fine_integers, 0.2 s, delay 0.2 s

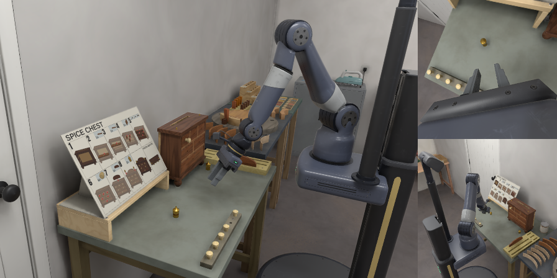R 436 301 137, 45 34 -83, 60 -80 -1, 34. Base. Camera 75 1302 685, 34 -88 -35, -92 -38 5
43612,30081,13743,-26919,-8855,-8233,3392,0,0,0

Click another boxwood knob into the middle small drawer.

37206,37185,11326,-27404,-12783,-2403,3392,1,-3,1
